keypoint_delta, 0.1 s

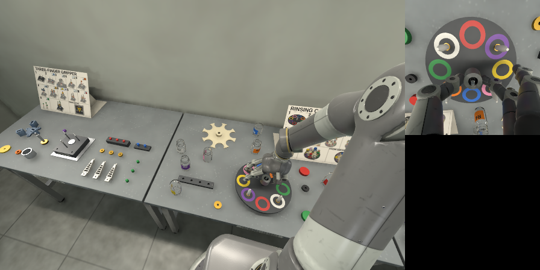R 298 748 395, -4 100 0, -96 -4 26, 33, tips 0 -28 176, 30 95 176, 0 28 178, -30 95 176. Base. Camera 855, 0 75 66, 100 0 0

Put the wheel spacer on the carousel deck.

R499506500486499504514500496t500514495i500500500m500478492r500500500 B500500500
